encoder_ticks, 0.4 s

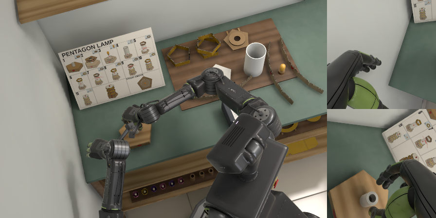R joints 67 28 -73 96 35 -84 69, 561 -95 93, 0 0 -100, 100 -10 0, 42, tips 15 18 124, 24 75 125, 7 75 125, -10 40 66, -22 39 60. L joints 79 31 -62 105 51 -98 61, 534 106 245, 0 0 -100, -100 0 0, 96, tips 15 12 123, 21 -106 124, 4 -106 125, -13 -107 122, -28 -104 102. Torso joints 392. Base. Camera -68 450 1740, 30 -36 -88, -87 -48 -9
2806,2369,1215,3143,2449,1097,2833,42,15,18,124,24,75,125,7,75,125,-10,40,66,-22,39,60,2944,2400,1342,3238,2626,935,2737,96,15,12,123,21,-106,124,4,-106,125,-13,-107,122,-28,-104,102,392,0,0,2048

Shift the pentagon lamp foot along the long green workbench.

2805,2372,1216,3143,2449,1100,2831,43,15,18,124,24,76,125,6,75,125,-10,40,65,-21,39,60,2944,2400,1342,3238,2626,935,2736,96,15,12,123,21,-106,124,4,-106,125,-13,-107,122,-28,-104,102,392,0,0,2048
